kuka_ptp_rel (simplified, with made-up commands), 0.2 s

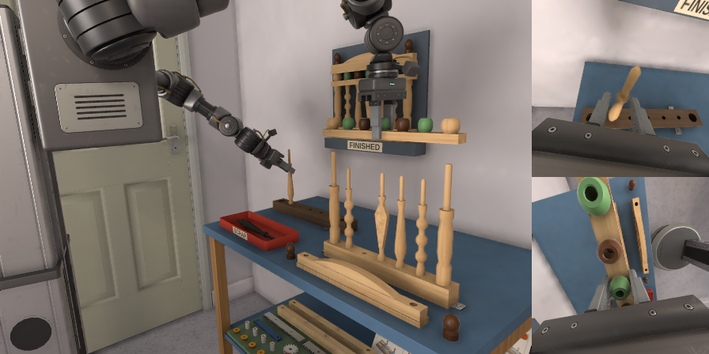R joints 110 9 -119 70 -73 27 49, 621 -143 351, 0 0 -100, -98 -20 0, 30. L joints 77 56 -116 89 -5 -30 -73, 672 437 174, 78 1 -62, 2 -100 0, 34. Torso joints 815. Base. Camera 49 -801 433, 38 90 -20, 91 -40 -5

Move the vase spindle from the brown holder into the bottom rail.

R: PTP_REL {A1 0.02, A2 0.04, A3 0.03, A4 0.08, A5 -0.01, A6 -0.03, A7 0.05}
R: GRIP(0.0)
L: PTP_REL {A1 -0.01, A2 -0.08, A3 0.04, A4 -0.15, A5 -0.04, A6 0.08, A7 0.02}
